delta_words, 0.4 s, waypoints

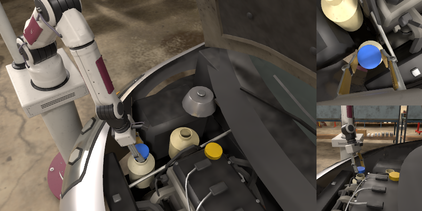R -53 882 541, 32 95 3, 10 -1 -100, 69. Camera 1229, 2 75 67, 100 -3 0

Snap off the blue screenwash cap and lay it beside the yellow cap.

R right 17 up 43 near 6 tipright 2 close 10
